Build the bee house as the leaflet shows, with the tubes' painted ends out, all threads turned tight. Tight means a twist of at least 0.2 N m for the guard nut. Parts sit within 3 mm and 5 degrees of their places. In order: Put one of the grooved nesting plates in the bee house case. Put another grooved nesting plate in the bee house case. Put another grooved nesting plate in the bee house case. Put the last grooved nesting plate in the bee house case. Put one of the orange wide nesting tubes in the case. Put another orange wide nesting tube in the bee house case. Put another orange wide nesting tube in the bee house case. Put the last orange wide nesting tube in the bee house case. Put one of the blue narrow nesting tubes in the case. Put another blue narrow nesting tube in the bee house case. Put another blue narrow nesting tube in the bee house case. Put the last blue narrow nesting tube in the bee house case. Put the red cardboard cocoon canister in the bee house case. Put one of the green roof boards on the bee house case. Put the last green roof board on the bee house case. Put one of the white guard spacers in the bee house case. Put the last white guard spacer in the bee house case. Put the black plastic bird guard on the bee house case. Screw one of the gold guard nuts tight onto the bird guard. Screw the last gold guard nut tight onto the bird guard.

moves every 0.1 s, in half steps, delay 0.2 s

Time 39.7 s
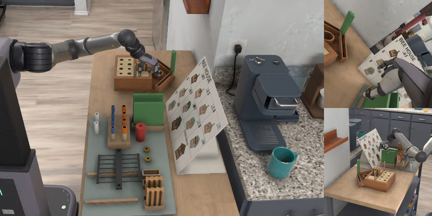C541 R500726563500600497600501506046t513499605i512579606m505537562r492534555e415713586

R512500362500498500500e588492455
R512500362e593490446
R510498361e593486440
R508498361e591484431
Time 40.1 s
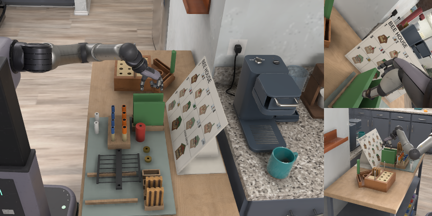C541 R503727539500600498600500507046t513499605i512579606m505537562r492534555e430713580

R506498362500500500500e589474426
R506498362e587454426
R504500361
R503500363500500500500
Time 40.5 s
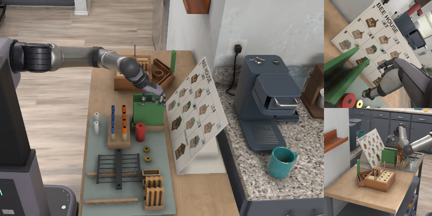C541 R505727511500600498600500507046t513499605i512579606m505537562r492534555e450708565

R501500363
R501498363501498498500
R499498362
R499498362
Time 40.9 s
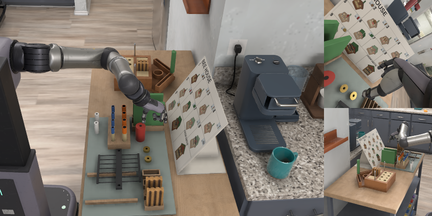C541 R506727490500600499600501508046t513499605i512579606m505537562r492534555e459701553

R497500362500500500500
R499502364
R498508366500500500500
R499532385
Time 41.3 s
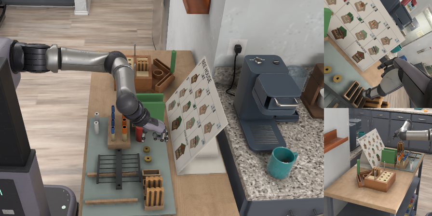C541 R507727466500600500600500509046t513499605i512579606m505537562r492534555e467692532

R498556408
R500564446
R499556475498500499500
R499534496
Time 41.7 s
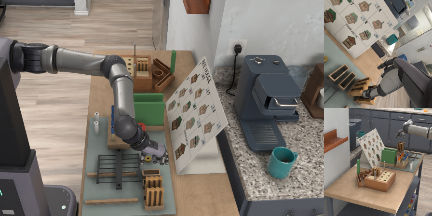C541 R507732445500600501600500509046t513499605i512579606m505537562r492534555e467683511

R498516501
R498504501500500500500
R498500501
hold
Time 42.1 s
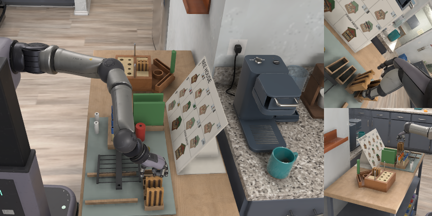C541 R507740441500600500600500509046t513499605i512579606m505537562r492534555e466683506

hold
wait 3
R498496506
hold
hold
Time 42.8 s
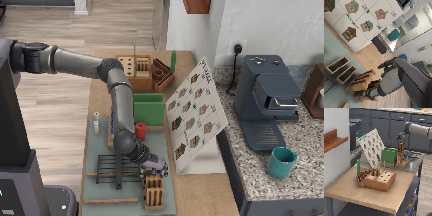C541 R507740441500600500600500509046t513499605i512579606m505537562r492534555e466683506

hold
hold
R499514504
R500528506t500504500i500497500
R500538506
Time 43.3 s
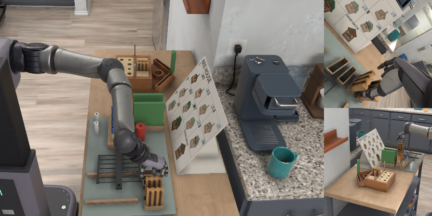C541 R507740441500600500600500509046t513499605i512579606m505537562r492534555e466683507

R499536504t500504500i500497500
R498524501t500504500i500497500
Rt500504500i500497500
Ri500497500
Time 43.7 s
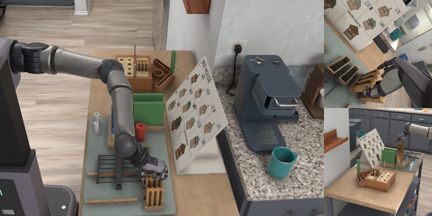C541 R507746442500600500600500509041t513503605i512576606m505537562r492534555e466683506

Rt500503500i500497500
Rt500503500i500496500
R499496502t500499500i500501500
R498484501t500505500i500495500m500500499
R498470501t501513499i501488499m500500497r500500498
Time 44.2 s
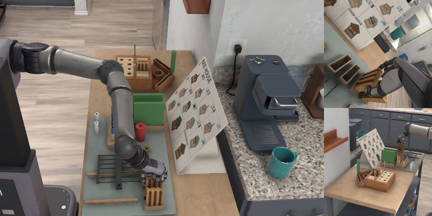C541 R507747442500600500600500509036t513506605i512572606m505537562r492534555e465684506

R497462503t501518499i502483499
R497464503m500500497r500500497
R497474503t501519498i502482498m500500497
Rt501518498i501481498r500500498
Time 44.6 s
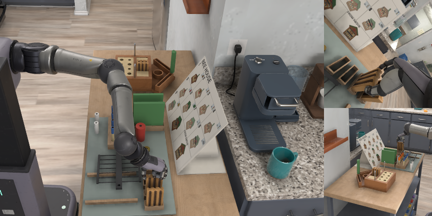C541 R507742442500600500600500509033t513508605i513571606m505537560r492534553e466683507

Rm500500497r500500498
Rr500500498
hold
R499494502m500500498r500500498
R499478502
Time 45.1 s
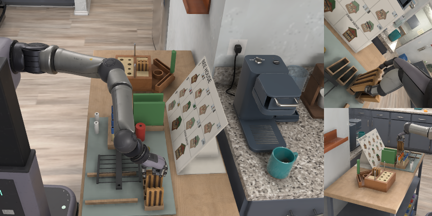C541 R507741442500600500600500509033t513508605i513571606m505537556r492534550e466683507

R498458501
R498426501m500501498r500501498
R497398503
R498376506501502498500
